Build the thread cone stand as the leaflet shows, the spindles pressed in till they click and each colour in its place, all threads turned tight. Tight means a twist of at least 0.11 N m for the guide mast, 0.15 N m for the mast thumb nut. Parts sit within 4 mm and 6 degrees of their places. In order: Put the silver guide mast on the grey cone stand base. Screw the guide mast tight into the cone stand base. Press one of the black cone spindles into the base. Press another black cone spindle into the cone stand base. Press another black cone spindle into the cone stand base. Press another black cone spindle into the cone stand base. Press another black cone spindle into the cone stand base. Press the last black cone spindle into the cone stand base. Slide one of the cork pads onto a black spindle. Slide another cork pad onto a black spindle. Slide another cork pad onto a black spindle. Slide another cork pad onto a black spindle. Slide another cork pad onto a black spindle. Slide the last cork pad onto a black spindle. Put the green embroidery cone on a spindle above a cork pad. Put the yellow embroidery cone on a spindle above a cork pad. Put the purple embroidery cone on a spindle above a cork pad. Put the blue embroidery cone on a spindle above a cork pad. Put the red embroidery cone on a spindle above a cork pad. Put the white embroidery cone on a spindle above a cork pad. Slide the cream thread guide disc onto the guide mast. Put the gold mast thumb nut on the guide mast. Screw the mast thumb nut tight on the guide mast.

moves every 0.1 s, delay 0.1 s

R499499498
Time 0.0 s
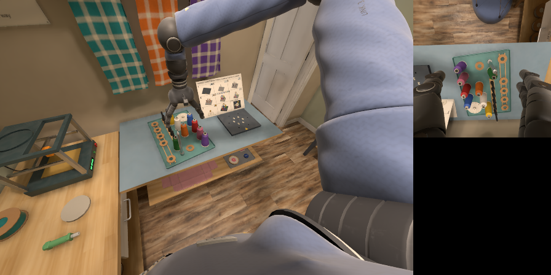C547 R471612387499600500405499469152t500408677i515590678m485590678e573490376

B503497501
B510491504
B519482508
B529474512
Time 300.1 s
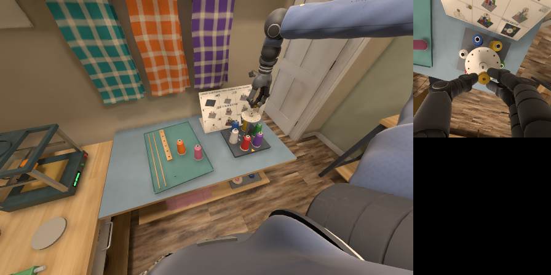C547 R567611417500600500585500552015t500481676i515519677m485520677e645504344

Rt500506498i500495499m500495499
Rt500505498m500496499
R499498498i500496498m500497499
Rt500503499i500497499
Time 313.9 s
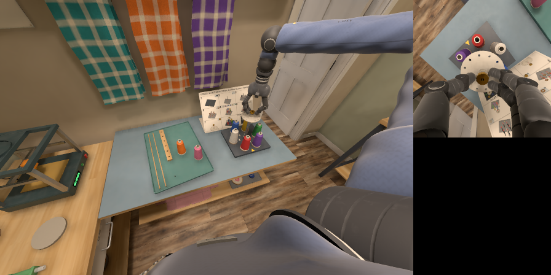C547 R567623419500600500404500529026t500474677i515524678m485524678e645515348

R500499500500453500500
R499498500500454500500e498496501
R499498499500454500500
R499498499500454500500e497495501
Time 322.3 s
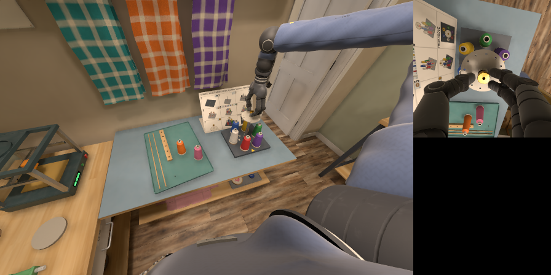C547 R566623419500600499556499417027t500474676i515524678m485524678e642508348

R498498498501451501500
R499498497500452500500e497494500
R499498497500452500500
R499498498500451500500
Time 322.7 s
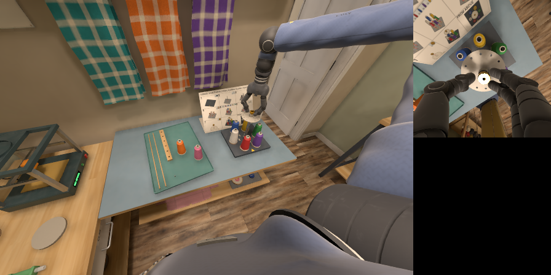C547 R565623419500600500597500476027t500474676i515524678m485524678e641505348

R500499497500451500500e497495500
R500498497500451500500
R499498497500453500500t500503500i500497500m500497500
R499498498500463500500t500504500i500496500m500495500e502506501
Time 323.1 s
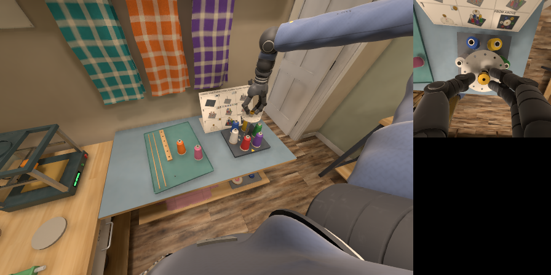C547 R566623418500600500588500547026t500475676i515524678m485524678e641502347

R500499498500475500500t500504500i500496500m500495500e504511502
R500499498500487500500t500501500i500501500m500499500
Rt500503499i500499499m500498499
Rt500506497i500496498m500495497
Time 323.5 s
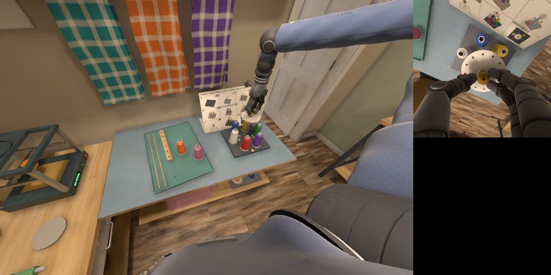C547 R566624418500600500574500567020t500479676i515521678m485521678e641505347

R499498499500500500500t500509496i500493498m500493497
R499498499t500504498i500497499m500496498
R499498499500502500500t500504499i500497500m500495499
R499498499500519500500
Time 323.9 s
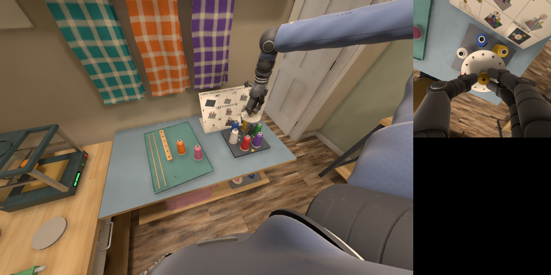C547 R566624418500600500577500563016t500480675i515519677m485520677e642505347

R498498499500538500500
R498498500500547500500t500505498i500497499m500494498e502508502
R498498500500549500500t500506498i500496499m500493498
R498498499500549500500t500508497i500494498m500492497
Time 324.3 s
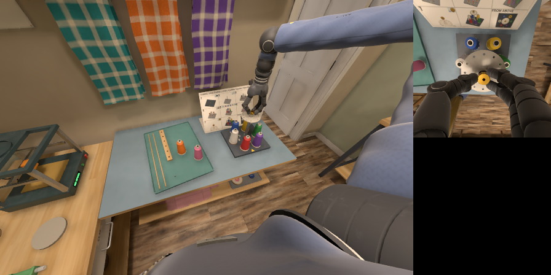C547 R565624419500600500600500499015t500481675i515519677m485520678e642508348

R499498499500549500500e501507502
R499498500500548500500i500493497m500491497
R499498499500549499500i500493498
R499498499500549499500e502507501
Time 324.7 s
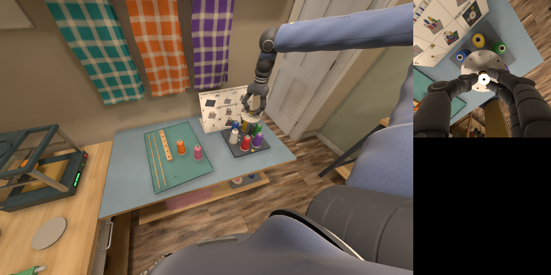C547 R566624419500600500579500439015t500481675i515518677m485519677e643511348

R499498499501549500500
R499498499501549500500e503507500
R500498499500549500500
R499498499500548500500e502507501
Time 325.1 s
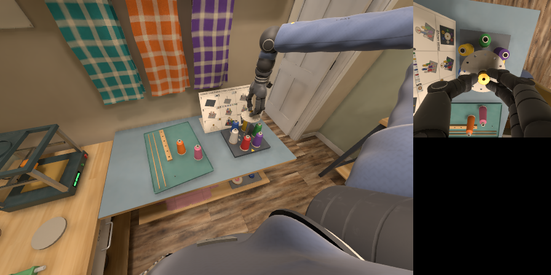C547 R566623419500600500508500400015t500481675i515518677m485519677e644513348

R499498498500548500500
R499498498500548500500e503507500
R499498498500547500500
R499498498500547500500e503507500
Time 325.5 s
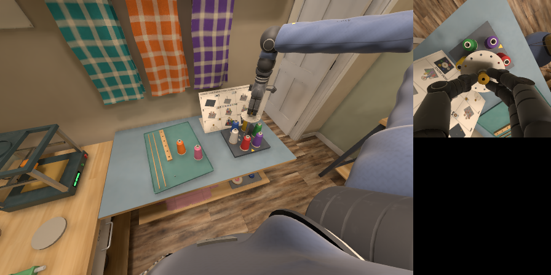C547 R567623419500600500447500415015t500480675i515517677m485518677e645515348

R499498498500547500500
R498498498500547500500e502505500
R498498498500546500500
R498498498500546500500t500510497m500494498e502505500
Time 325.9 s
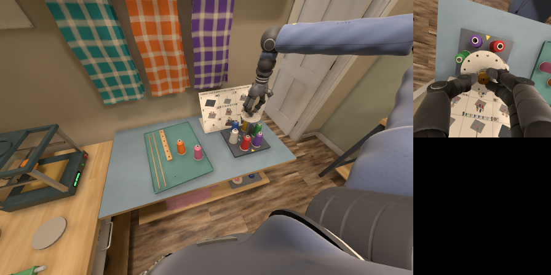C547 R567623419500600500405500470015t500480675i515517677m485518677e646517348

R498498498500547500500
R498498498500547500500
R498499498500547500500e502505500
R498498498500546500500
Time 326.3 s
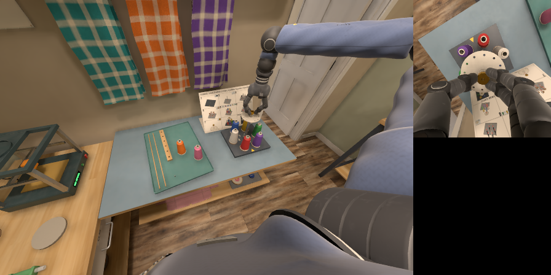C547 R567624418500600500412500547014t500480676i515517677m485518677e646519348

R497498498500546500500
R497499498501546500500e501505500
R497498498501546500500t500508497i500496498m500495498
R497498498500547500500
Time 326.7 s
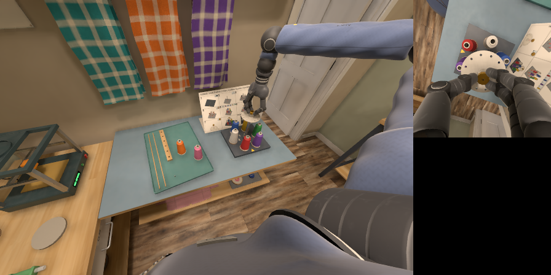C547 R567623418500600500455500589015t500480676i515517677m485518677e647520348

R497499498500547500500e501505501
R497498498500542500500t500505498i500497499m500497499e500498500
R497498499500532500500t500501500i500499500m500499500e499492499
R498498499500513500500t500498500i500501500m500501500
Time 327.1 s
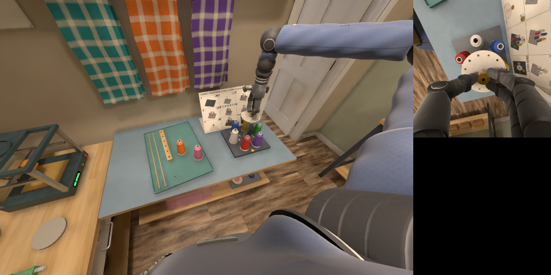C547 R566624418500600500515500599016t500480676i515518677m485519677e646519349

R499498499500484500500t500497500i500502500m500502500e499494499
R500499499500462500500t500497500i500503500m500503500
R500498499501453500500
R500499498500452500500t500498500i500502500e502498498
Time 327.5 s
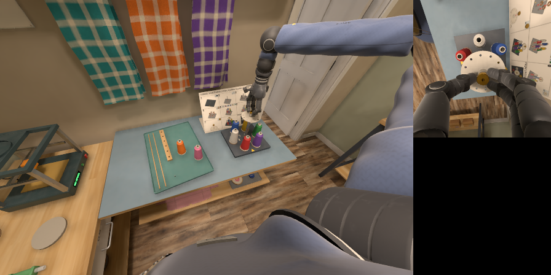C547 R567624418500600500463500593023t500476676i515521677m485522678e646517348

R501498499500453500500t500499500
R500497500500454500500i500502500e499497500
R500498499500453500500m500501500
R500498499500453500500t500499501i500502501e499497500
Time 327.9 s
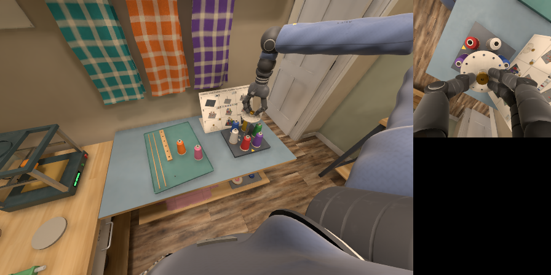C547 R567623418500600500416500554024t500475676i515522677m485523678e646516348

R500499499500454500500i500502501m500501500
R499498500500454500500m500501500e498495500
R499499500500453500500
R499498500500453500500
